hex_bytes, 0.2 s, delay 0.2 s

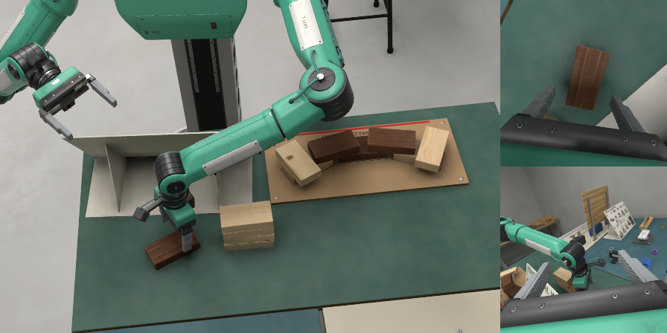R -401 1147 1041, 72 15 -68, -69 4 -72, 110. L -250 1444 941, -9 99 -6, -55 0 84, 90. Base. Camera 1516, -4 79 61, 100 5 0

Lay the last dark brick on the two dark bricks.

8008008008008008000008008008098008008002DE800800800
